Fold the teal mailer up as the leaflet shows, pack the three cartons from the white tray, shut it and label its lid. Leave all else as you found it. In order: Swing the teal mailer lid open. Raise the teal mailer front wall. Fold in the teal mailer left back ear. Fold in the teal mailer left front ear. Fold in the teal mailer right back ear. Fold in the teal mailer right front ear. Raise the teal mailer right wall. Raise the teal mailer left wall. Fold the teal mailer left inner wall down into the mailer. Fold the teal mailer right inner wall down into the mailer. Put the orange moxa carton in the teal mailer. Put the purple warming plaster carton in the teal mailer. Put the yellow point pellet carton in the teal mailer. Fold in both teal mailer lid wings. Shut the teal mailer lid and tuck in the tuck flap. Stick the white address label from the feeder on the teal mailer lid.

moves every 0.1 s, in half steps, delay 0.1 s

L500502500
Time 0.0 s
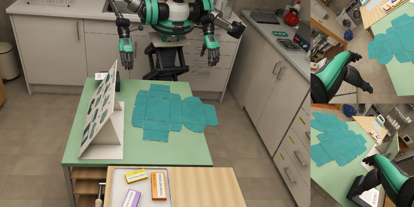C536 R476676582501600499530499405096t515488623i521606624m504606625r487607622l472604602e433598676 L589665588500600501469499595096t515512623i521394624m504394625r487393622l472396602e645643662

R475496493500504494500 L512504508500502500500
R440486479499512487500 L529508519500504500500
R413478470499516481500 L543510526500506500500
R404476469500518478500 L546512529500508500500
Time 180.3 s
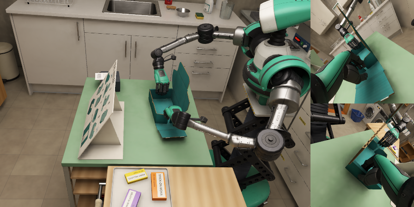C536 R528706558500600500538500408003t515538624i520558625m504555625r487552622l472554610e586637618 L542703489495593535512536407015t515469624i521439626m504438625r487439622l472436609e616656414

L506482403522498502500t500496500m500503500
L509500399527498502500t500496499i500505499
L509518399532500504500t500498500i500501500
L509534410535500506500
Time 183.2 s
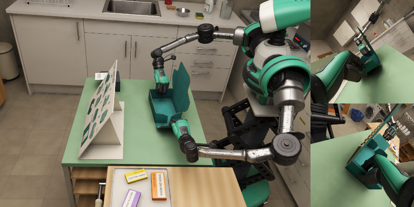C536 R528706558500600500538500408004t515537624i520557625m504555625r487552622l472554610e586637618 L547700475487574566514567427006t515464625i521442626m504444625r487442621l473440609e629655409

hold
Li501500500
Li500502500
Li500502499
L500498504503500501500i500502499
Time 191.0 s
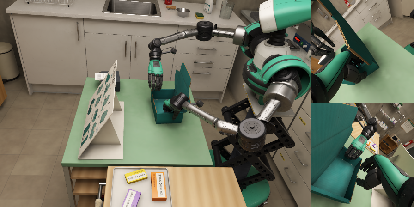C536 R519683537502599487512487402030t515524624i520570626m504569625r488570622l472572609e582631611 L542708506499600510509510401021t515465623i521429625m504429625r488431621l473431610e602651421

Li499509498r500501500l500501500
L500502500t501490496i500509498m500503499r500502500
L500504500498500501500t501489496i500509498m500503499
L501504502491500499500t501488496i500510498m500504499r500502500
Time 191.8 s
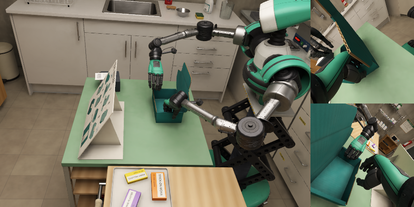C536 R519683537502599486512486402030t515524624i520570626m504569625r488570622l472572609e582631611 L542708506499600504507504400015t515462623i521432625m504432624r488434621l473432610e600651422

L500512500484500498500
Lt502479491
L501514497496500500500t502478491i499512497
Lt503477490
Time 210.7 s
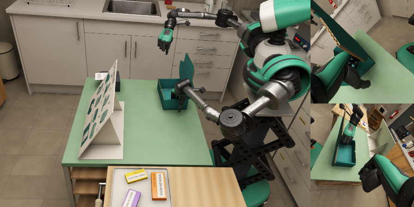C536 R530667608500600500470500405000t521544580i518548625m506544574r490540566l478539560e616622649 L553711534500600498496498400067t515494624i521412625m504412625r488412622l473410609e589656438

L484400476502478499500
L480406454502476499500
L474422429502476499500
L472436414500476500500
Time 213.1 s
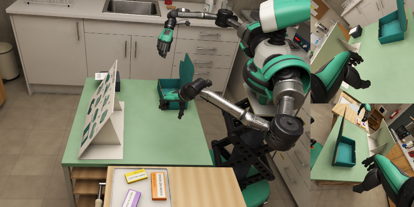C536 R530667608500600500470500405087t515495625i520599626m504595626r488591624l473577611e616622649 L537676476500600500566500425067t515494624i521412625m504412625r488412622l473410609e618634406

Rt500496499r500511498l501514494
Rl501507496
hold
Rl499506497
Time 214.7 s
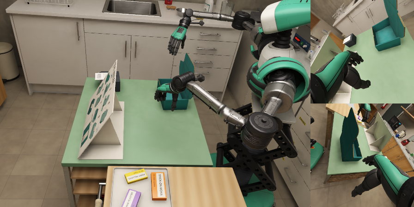C536 R550667621500600500452500412096t515488623i521606624m504606625r488607622l472604602e642622645 L531676490500600500551500414067t515494624i521412625m504412625r488412622l473410609e597634406

hold
hold
hold
R500500500 L500500500
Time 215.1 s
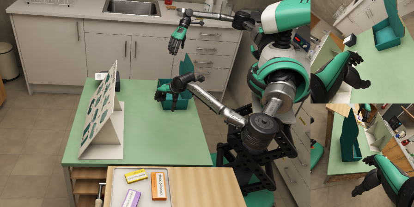C536 R550667620500600500452500412096t515488623i521606624m504606625r488607622l472604602e642622645 L531676490500600500551500414067t515494624i521412625m504412625r488412622l473410609e598634406

R500498500e501506502 L500498500e500506500
Re501514502 Le497514499
Re500522504 Le495522498
Re498528505 Le495526498
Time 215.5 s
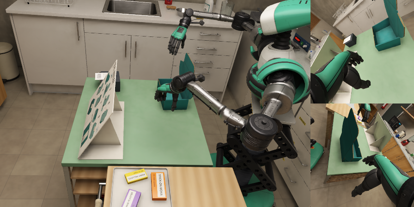C536 R550667620500600500452500412096t515488623i521606624m504606625r488607622l472604602e642623645 L531676490500600500551500414067t515494624i521412625m504412625r488412622l473410609e597635406

Re498530505 L500500500e495530498
R499498498e497526503 L500500500e495526498
R502502499e497524503 L502504499e494522500
R500500500e499516503 Le497512499
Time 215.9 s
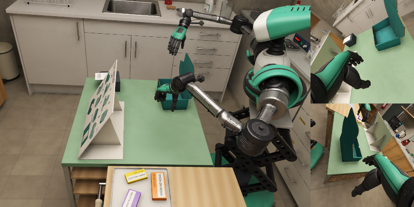C536 R550667620500600500452500412096t515488623i521606624m504606625r488607622l472604602e641629646 L531677490500600500551500414067t515494624i521412625m504412625r488412622l473410609e596641406

hold
hold
hold
hold
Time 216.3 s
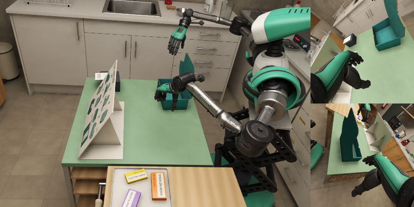C536 R550667621500600500452500412096t515488623i521606624m504606625r488607622l472604602e641631646 L531676490500600500551501414067t515494624i521412625m504412625r488412622l473410609e596642406

hold
hold
L501500502503502501500
L502498506505504502500
L503494512509508505500
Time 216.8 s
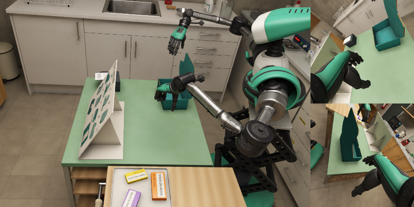C536 R550667621500600500452500412096t515488623i521606624m504606625r488607622l472604602e641631646 L531676490499600502550502413067t515494624i521412625m504412625r488412622l473410609e596642405

L502490516514512507500e507490495
L499486520520514512500e513486490
L498478522525514514500e517490489
L496472523529512519500e521490487
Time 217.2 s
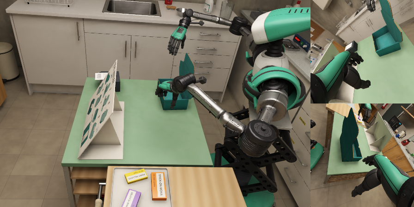C536 R550667621500600500452500412096t515488623i521606624m504606625r488607622l472604602e641631646 L531674493495599510543512411067t515494624i521412625m504412625r488412622l473410609e597641404

L489466522533510523500e523486487
L481458516535504527500e525486486
L473448509538498530500e527488487
L464444495539490534500e532490483
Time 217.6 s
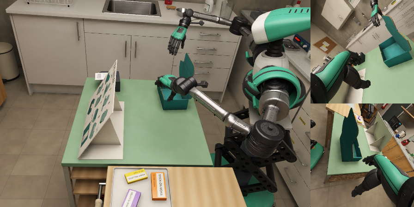C536 R550667621500600500452500412096t515488623i521606624m504606625r488607622l472604602e641631646 L528666499481593532533537413067t515494624i521412625m504412625r488412622l473410609e602638402

L450442477537478539500
L438442453535466540500
L430446427530454538500
L424456397525440535500e542494486
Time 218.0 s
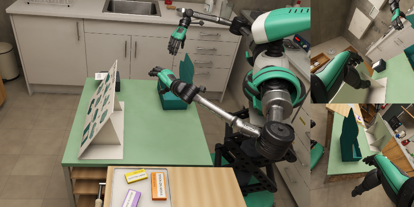C536 R550667621500600500452500412096t515488623i521606624m504606625r488607622l472604602e641631646 L517653495453573549530566431067t515494624i521412625m504412625r488412622l473410609e609636399

Re499506498 L423468365516428530500e544504487
Re499504498 L430480341510420520500e543508489
L439492320502416506500e539504489
L457500328500426494500e531504492
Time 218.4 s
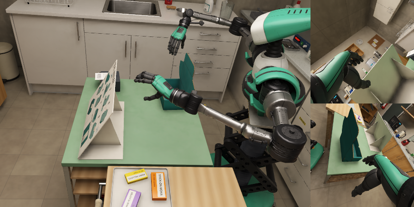C536 R550667621500600500452500412096t515488623i521606624m504606625r488607622l472604602e641632646 L501645469421555527541581457067t515494624i521412625m504412625r488412622l472410609e617636396

L476504353499440487500e521508494
L486508372498450479500e516508496
L498514387500458472500e514508497
L509522399502466467500e513506499
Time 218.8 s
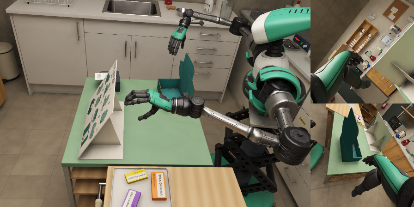C536 R550667621500600500452500412096t515488623i521606624m504606625r488607622l472604602e641632646 L495646433424563487565574483067t515494624i521412625m504412625r488412622l472410609e623637395

L521532412503472464500e512506497
L528538424504478462500e512506497
L537548436507484458500e514510499
L544556444511488457500e515512500
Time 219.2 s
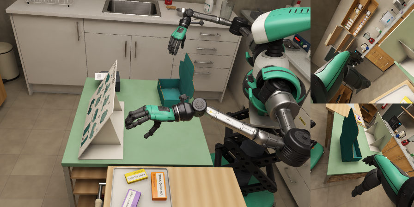C536 R550667621500600500452500412096t515488623i521606624m504606625r488607622l472604602e641632646 L501654415446581477583555498067t515494624i521412625m504412625r488412622l472410609e626639395

L551560454513492456500e515512500
L552556464515494457500e513512501
L554552474518498458500e511512500
L554546483518500463500e509512501
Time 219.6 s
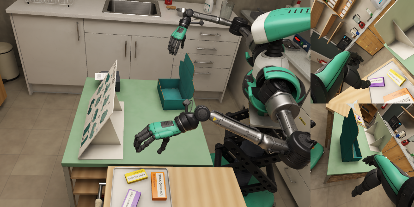C536 R550667621500600500452500412096t515488623i521606624m504606625r488607622l472604602e641632646 L512666406474595484596527508067t515494624i521412625m504412625r488412622l472410609e629641395

L549540493516504470500e511508500
L540532499516504474500e509510501
L532524500513506480500
L524516501509506486500
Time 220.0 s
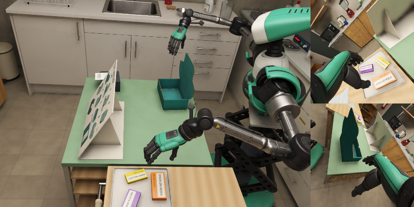C536 R550667621500600500452500412096t515488623i521606624m504606625r488607622l472604602e641632646 L523673406494600496600506507067t515494624i521412625m504412625r488412622l472410609e631643395

L518510502507504491500
hold
L502502499501500497500
L500502500
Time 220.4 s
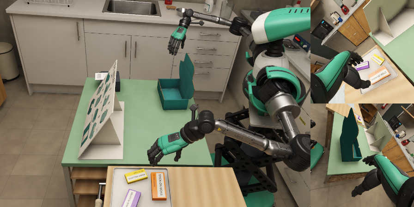C536 R550667621500600500452500412096t515488623i521606624m504606625r488607622l472604602e641632646 L526675406500600500600500505067t515494624i521412625m504412625r488412622l472410609e632644395

hold
hold
R500506500 L500506500
R500522500e494540502 L500522500e504488499
R498540501499500498500e489576504 L498540501e506482500
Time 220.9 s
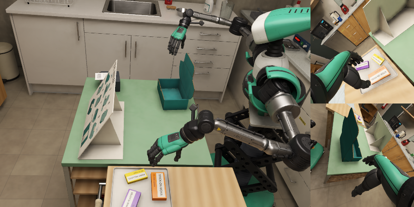C536 R550667621500600500452500412096t515488623i521606624m504606625r488607622l472604602e641632646 L526675406500600500600500505067t515494624i521412625m504412625r488412622l472410609e632644395

R499560503e487598505 L498558501499500498500e503492503
R496562501e489598504 L496562501e502502506
R498554501e491586504 L498554501e502510506
R502540499e491572504 L502542499e502512506
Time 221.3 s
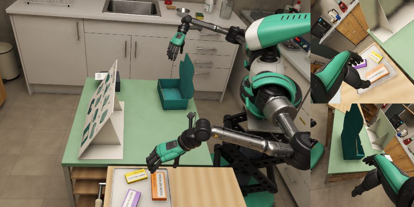C536 R549678621501600499452500412096t515488623i521606624m504606625r488607622l472604602e639649647 L525686406501600499600499505067t515494624i521412625m504412625r488412622l472410609e633642395

R502536499e491566504 L504536499e501512508
R502538499e489570504 L502540499e502512510
R500538500e486576503 L500538500e501512513
R500526500e484576502 L502528499e504510516
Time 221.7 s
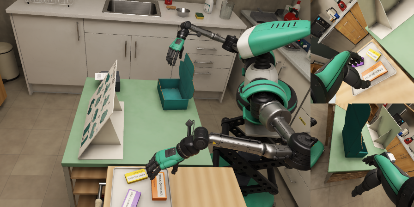C536 R550686621500600499452499412096t515488623i521606624m504606625r488607622l472604602e637664648 L526693406501600499600499505067t515494624i521412625m504412625r488412622l472410609e633644397

R502508499503500501500e484556498 L504510499501500502500e505494513
R504496499e490528497 Le505488507
R504492499501500502500 L502494499
hold
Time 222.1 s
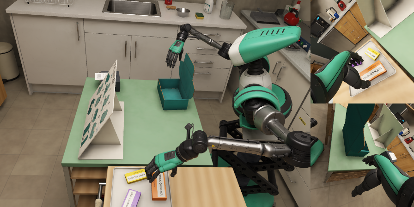C536 R549689621500600500452500412096t515488623i521606624m504606625r488607622l472604602e634675648 L525697406500600499600500505067t515494624i521412625m504412625r488412622l472410609e634644399

hold
R498506501 L499536503502498499500m500501500
L498564505502496499500
L498580505501494497500
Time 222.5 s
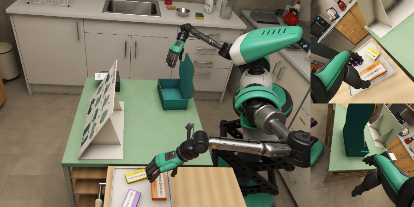C536 R550689620499600500452500412096t515488623i521606624m504606625r488607622l472604602e635675648 L526697406500600500600500505067t515494624i521412625m504412625r488412622l472410609e634644399

L500576504
L501560502
L501540502
L500520500
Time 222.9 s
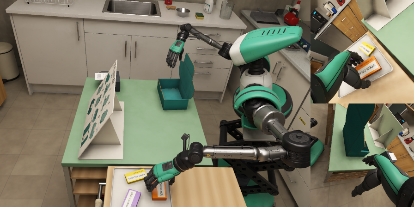C536 R550689620500600500452500412096t515488623i521606624m504606625r488607622l472604602e635675648 L526713407501600501600499508067t515494624i521412625m504412625r488412622l472410609e631644399

Lt500498500
Lt501497501
Lt501495501
Lt501496501i500503500m499503501r500502500l500503500
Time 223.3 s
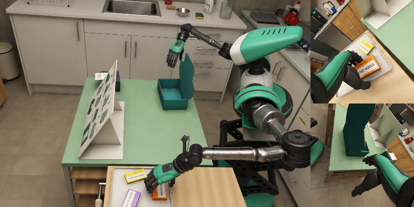C536 R550689621499600500452500412096t515488623i521606624m504606625r488607622l472604602e635675648 L526715407501600501600499508070t515498624i521412625m505413625r488412622l472410609e630644399

Lt500498500i500509500m499508501r500508500l500509500
L499508498500500500500i500513500m500512500r500511500l500512500
Lt500498500i500512500m500512500r500512500l500512500
Li500505500m500511500r500505500l500505500
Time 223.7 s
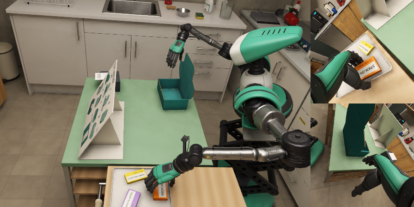C536 R550689621499600500452500412096t515488623i521606624m504606625r488607622l472604602e635675648 L525715407500600500600500508065t515499624i521421625m504418625r488419622l473419609e631644399

Li500505500m500504500r500506500l500504500
Li500505500m500503500
hold
Lt500494501i500501500m500500501r500503500l500503500
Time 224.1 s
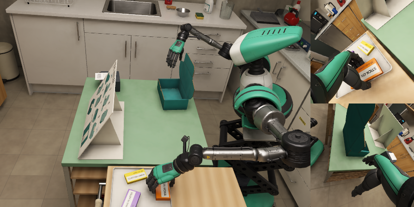C536 R550689621499600500452500412096t515488623i521606624m504606625r488607622l472604602e635675648 L525715407500600500600500508059t515499624i521424625m504427625r488427622l473426609e631644399

Lt501487501i500504499m500501500
Lt501480500i500507499m500503499
Lt501478500i500508499m500504499r500504499
Lt501479499i500506499m500505499l500501500
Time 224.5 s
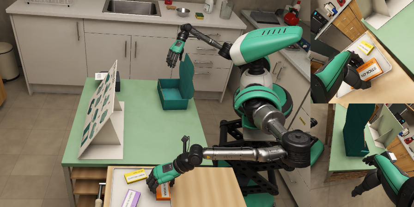C536 R550689621499600500452500412096t515488623i521606624m504606625r488607622l472604602e635675648 L526715407500600500600500508055t515498624i521427625m504428625r488429622l473429609e631644399

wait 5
L497504499
L499486498
L499462498500504500500
L500416500500524500500t500479499i500508499m500507499l500501500
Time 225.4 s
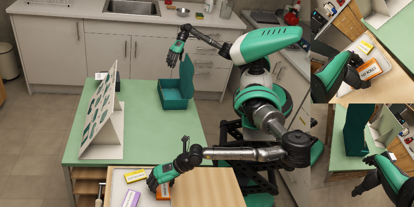C536 R550689621499600500452500412096t515488623i521606624m504606625r488607622l472604602e635675648 L526715407500600500600500507053t515496624i521429625m504428625r488429622l473430609e631644399

L501386508500548500500i500510498m500509498r500505499l500504500e509518496
L505386539500564500500e497528493
L507412572500570500500t499480499
L510448606500570500500m501507498
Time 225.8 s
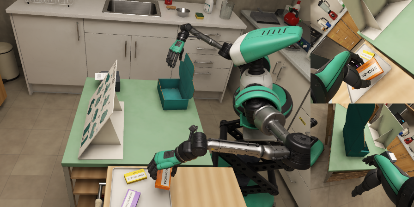C536 R550689621499600500452500412096t515488623i521606624m504606625r488607622l472604602e635675648 L526694410500600500598500480049t516494624i521429625m504430625r487430622l473433609e632647398

L512474629500568500500
L515486640500566500500
L516488642500564500500
L516488642502564499500
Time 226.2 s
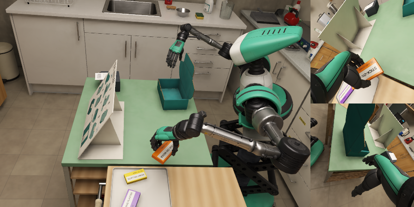C536 R550689621500600500452500412096t515488623i521606624m504606625r488607622l472604602e635675648 L528687434500600499578499437049t516494625i521430625m504430625r487430622l473434609e625651397

L515490640502564499500
L515492640500564500500
L515494640500564500500t498479498i499508498
L515496640500564500500
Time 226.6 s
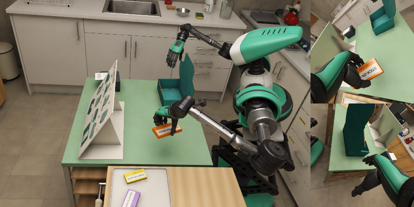C536 R550689620500600500452500412096t515488623i521606624m504606625r488607622l472604602e635675648 L531684463500600499542499409049t516494625i521430625m504430625r487430622l473434609e608657399

L515498640502564499500e376540560
L514502639500564500500
L514502639500562500500
L515502640500562500500
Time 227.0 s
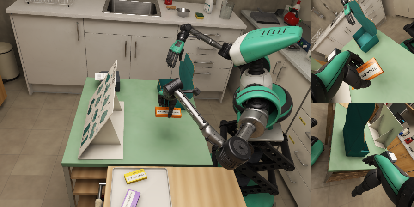C536 R550689620500600500452500412096t515488623i521606624m504606625r488607622l472604602e635675648 L533684491500600499498499400049t515494624i520430625m504430625r487430622l473434609e582665411

L516500642500562500500e401512624
L518504642500562500500e415504633
L521506640501562502500e431498640
L527512638501564502500e444498647
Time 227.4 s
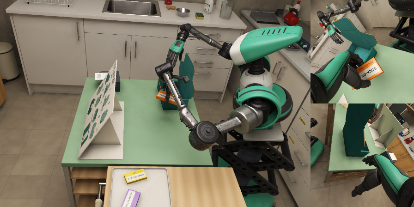C536 R550689620500600500452500412096t515488623i521606624m504606625r488607622l472604602e635675648 L535684516500600499460499408049t515494624i520430625m504430625r487430622l473434609e561668436

L529512637501564502500e462492653
L531514636500564500500e480488661
L531514627500558500500t497480499e496476652
L524512581501538502500e504478595
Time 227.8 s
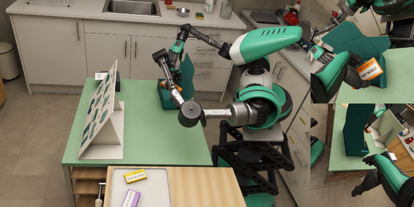C536 R550689621500600500452500412096t515488623i521606624m504606625r488607622l472604602e635675648 L541686548500600499420499440049t515494624i520430625m504430625r487430622l473434609e552667467

L510506530
L500500500
hold
L500506500
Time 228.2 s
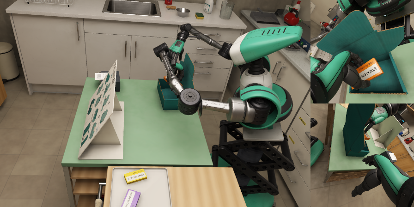C536 R550689621500600500452500412096t515488623i521606624m504606625r488607622l472604602e635675648 L544688559499600499411499454049t514494624i520430625m504430625r487430622l473434609e552664480

L497532503
L493560505t499479498
L493578503
L496580501
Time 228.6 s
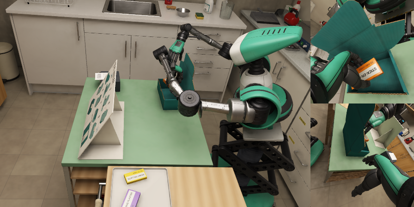C536 R550689621500600500452500412096t515488623i521606624m504606625r488607622l472604602e635675648 L543694559499600499411499454049t514494624i520430625m504430625r487430622l473434609e553667480

L498580501e503532492
L500576500e503528492
L500560500
L502542499
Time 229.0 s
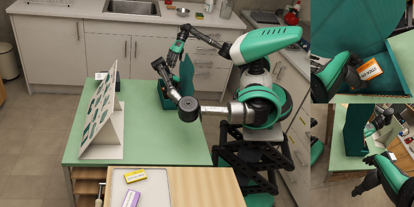C536 R550689621500600500452500412096t515488623i521606624m504606625r488607622l472604602e635675648 L542710560499600499411499454049t514494624i520430625m504430625r487430622l473434609e553674478

L500522500
hold
hold
hold
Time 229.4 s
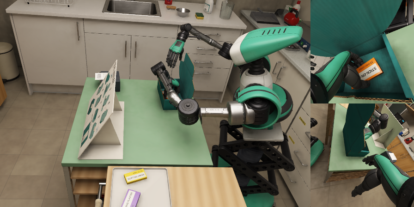C536 R550689620499600500452500412096t515488623i521606624m504606625r488607622l472604602e635675648 L543715560499600499411499454049t514494624i520430625m504430625r487430622l473434609e554676478

Lt500484499i500506499m500506498r501503499
Lt500495500i500502500m500502500r500501500
Lt500501500i500499500m500499500r500499500l500499500
Lt500501500i500499500m500499500r500499500l500498500
Lt500501500i500498500m500498500r500498500l500497500
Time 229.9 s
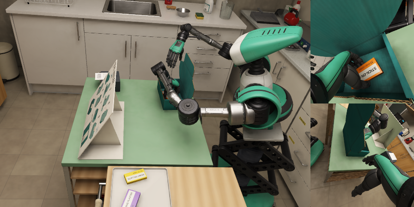C536 R550689621500600500452500412096t515488623i521606624m504606625r488607622l472604602e635675648 L543715560499600499411499454052t514496624i520429625m504429626r487429622l473433609e554676478

Lt500502500i500498500m500497500r500497500l500497500
Lt500504500i500492500m500492500r500493500l500493500
Li500485500m500484500r500488500l500487500
Lt501500501i500484500m500484500r500488499l500483500
